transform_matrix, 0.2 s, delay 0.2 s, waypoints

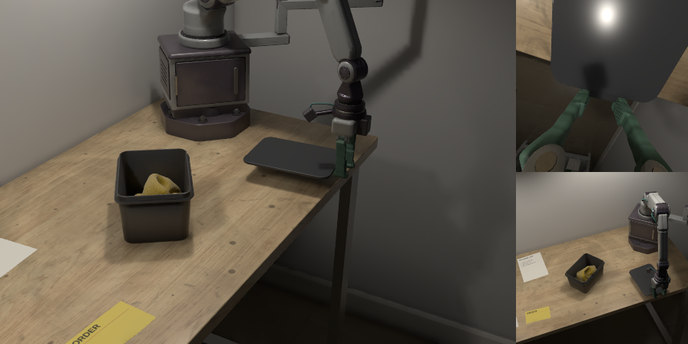R 408 213 909, 0 0 -100, -76 65 0, 35. Camera 1614 -361 1585, -84 27 -47, 29 96 2
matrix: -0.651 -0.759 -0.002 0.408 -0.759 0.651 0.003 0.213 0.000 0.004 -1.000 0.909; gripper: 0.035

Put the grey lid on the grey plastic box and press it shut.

matrix: -0.382 -0.924 -0.008 0.396 -0.924 0.382 0.002 0.153 0.001 0.008 -1.000 0.986; gripper: 0.029
